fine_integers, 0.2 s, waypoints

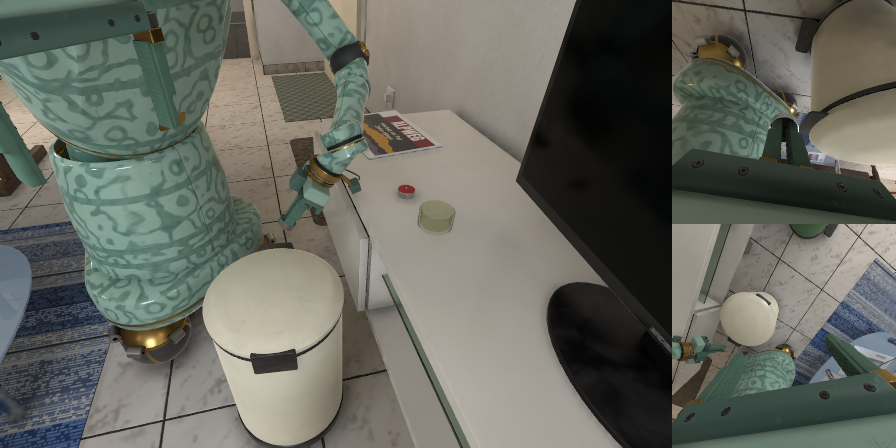R 474 -261 730, 0 1 -100, 0 -100 -1, 110. L 369 72 390, -45 -34 -82, 62 -79 -1, 8. Camera 788 -399 855, -43 67 -61, 85 53 -1
47390,-26071,73020,-31332,22,58,11000,36946,7216,39018,26794,9270,-8403,817

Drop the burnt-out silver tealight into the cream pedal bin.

47454,-26054,72918,-31418,33,4,11000,36993,7280,38844,26793,9273,-8312,2000
